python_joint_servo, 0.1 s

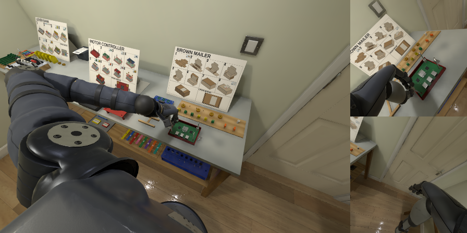R joints -8 65 54 127 79 -105 16, 357 -452 331, 0 0 -100, 100 0 0, 96, tips 15 -12 123, 21 106 124, 4 106 125, -13 107 122, -28 104 102. L joints 51 87 -80 135 31 -48 64, 406 305 97, 3 -1 -100, -99 12 -3, 3, tips 15 -37 124, 24 -54 125, 6 -55 125, -10 -43 56, -22 -42 51. Torso joints 735. Base. Head 38 50. Camera 110 48 622, 50 40 -77, 62 -78 0
right.servo_j([-0.143, 1.127, 0.940, 2.213, 1.379, -1.831, 0.277])
right.gripper.move(0.096)
right.move_thumb(0.015, -0.012, 0.123)
right.move_index(0.021, 0.106, 0.124)
right.move_middle(0.004, 0.106, 0.125)
right.move_ring(-0.013, 0.107, 0.122)
right.move_little(-0.028, 0.104, 0.102)
left.servo_j([0.895, 1.511, -1.399, 2.353, 0.545, -0.831, 1.115])
left.gripper.move(0.003)
left.move_thumb(0.015, -0.037, 0.124)
left.move_index(0.024, -0.054, 0.125)
left.move_middle(0.006, -0.055, 0.125)
left.move_ring(-0.010, -0.043, 0.056)
left.move_little(-0.022, -0.042, 0.051)
torso.move(0.735)
base.move(0.000, 0.000, 0.000)
head.move(0.670, 0.880)

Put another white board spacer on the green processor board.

left.servo_j([0.886, 1.505, -1.404, 2.346, 0.527, -0.825, 1.125])
left.gripper.move(0.000)
left.move_thumb(0.016, -0.048, 0.120)
left.move_index(0.022, -0.049, 0.124)
left.move_middle(0.006, -0.050, 0.122)
left.move_little(-0.021, -0.042, 0.051)
head.move(0.667, 0.880)
